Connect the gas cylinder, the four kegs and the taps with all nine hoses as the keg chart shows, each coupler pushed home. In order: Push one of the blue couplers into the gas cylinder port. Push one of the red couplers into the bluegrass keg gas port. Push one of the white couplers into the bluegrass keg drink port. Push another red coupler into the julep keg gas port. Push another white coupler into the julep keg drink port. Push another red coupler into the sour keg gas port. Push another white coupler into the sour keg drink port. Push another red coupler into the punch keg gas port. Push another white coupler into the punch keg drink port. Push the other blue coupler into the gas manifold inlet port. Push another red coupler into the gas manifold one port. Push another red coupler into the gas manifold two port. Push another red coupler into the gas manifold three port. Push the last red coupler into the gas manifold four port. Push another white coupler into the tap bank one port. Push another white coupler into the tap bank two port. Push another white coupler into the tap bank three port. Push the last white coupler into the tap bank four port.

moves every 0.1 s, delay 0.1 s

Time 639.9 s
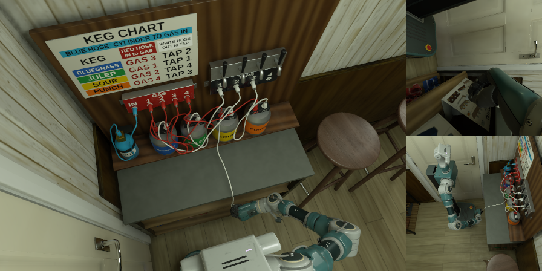C565 R539845312450575543428492431000t515541625i524551625m507553626r490540566l478539560e617751270

Rt501510496i499495498m499495497r500500497l501501497
Rt501513495i498493498m499494497
Rr500500497l501500497
Rr500500497l500500498
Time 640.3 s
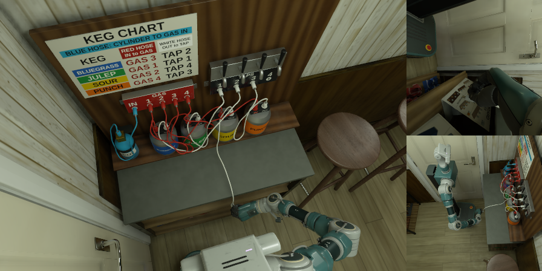C565 R539845312450575543428492431000t515543624i523550625m506551624r490540563l479540557e617751270

Rl500500498
Rr500500497l500500498
Rr500500497l500501498
Rl500501498
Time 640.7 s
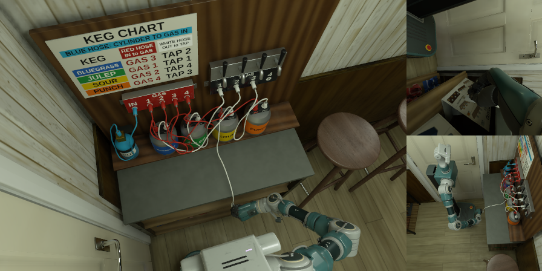C565 R539845312450575543428492431000t514543624i523550625m506551624r491540560l479540554e617751270

Rr500501497l500501498
Rl500501498
Rr499501498
Rt502511496
Rt501504498i500500499m500501499r500500501l500500501
Rt501491500i501511501m501511501r500499504l501499504
